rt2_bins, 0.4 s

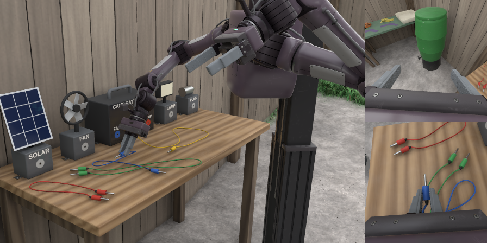R 508 -51 81, 38 42 -82, 74 -67 0, 15. L 309 508 496, 82 28 -50, 25 -96 -14, 110. Base. Camera 422 1296 635, -9 -95 -31, -100 9 2

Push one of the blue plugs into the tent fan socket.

0 142 117 128 126 128 69 255 128 128 128 128 128 128 0 128 128 128
